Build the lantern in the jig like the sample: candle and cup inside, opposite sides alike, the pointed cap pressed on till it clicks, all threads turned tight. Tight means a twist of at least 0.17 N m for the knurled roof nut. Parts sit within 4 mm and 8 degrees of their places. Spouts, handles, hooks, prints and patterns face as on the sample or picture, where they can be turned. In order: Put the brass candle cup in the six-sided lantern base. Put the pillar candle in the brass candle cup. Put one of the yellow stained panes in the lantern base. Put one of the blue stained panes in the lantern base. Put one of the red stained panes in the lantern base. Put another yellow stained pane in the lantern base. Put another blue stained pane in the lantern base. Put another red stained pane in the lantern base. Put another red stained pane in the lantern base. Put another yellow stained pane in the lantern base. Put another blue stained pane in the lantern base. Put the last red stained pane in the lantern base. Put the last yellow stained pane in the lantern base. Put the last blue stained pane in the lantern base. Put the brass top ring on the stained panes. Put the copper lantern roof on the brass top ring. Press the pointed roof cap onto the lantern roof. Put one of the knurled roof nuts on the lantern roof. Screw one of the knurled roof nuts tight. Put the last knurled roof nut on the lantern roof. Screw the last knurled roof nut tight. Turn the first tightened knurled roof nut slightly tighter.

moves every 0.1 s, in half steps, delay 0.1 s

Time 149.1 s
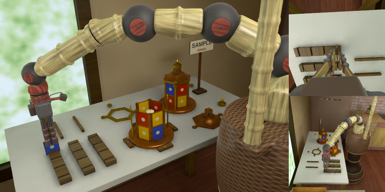C525 R402642467500600500450500587003e499531455

hold
hold
R504494499
R504490499
R504482499
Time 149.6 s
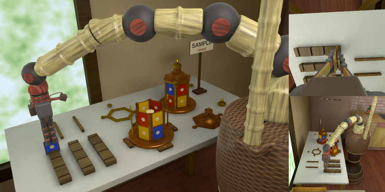C525 R402642467500600500450500587003e499531455

R504462499
R504444499
R511432502500498500500
R524432505500496500500
R548430514500490500500
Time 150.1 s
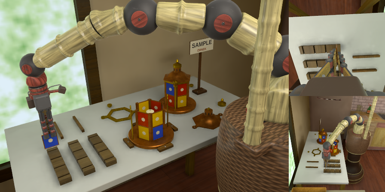C525 R404630468500600500449500586003e502521455

R570428520500484500500
R588430524500476500500
R595436527499470498500
R596442528500464497500
R596446528500460497500
